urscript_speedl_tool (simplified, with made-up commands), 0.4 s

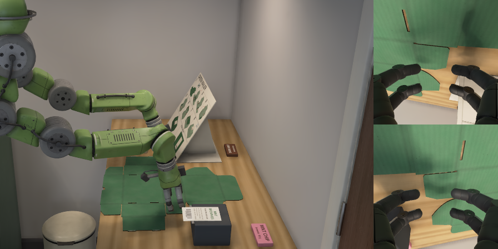R -1 823 1368, 23 96 18, -10 -16 98, 46, tips 18 -31 130, 18 31 130, -18 31 130, -18 -31 130. L -30 819 1676, 42 90 -10, -9 16 98, 46, tips 18 31 131, 18 -31 131, -18 -31 131, -18 31 131. Base. Camera 861, 2 37 93, 100 -4 0

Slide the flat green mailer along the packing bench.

right: speedl(in_tool([0.009, -0.008, 0.046, 0.00, 0.00, 0.00]), a=5)
right: rq_move(160)
right: set_thumb([0.000, 0.000, 0.000])
right: set_index([0.000, 0.000, 0.000])
right: set_middle([0.000, 0.000, 0.000])
right: set_ring([0.000, 0.000, 0.000])
left: speedl(in_tool([0.018, 0.007, 0.043, 0.00, 0.00, 0.00]), a=5)
left: rq_move(162)
left: set_thumb([0.000, 0.000, 0.000])
left: set_index([0.000, 0.000, 0.000])
left: set_middle([0.000, 0.000, 0.000])
left: set_ring([0.000, 0.000, 0.000])
set_base([0.000, 0.000, 0.000])
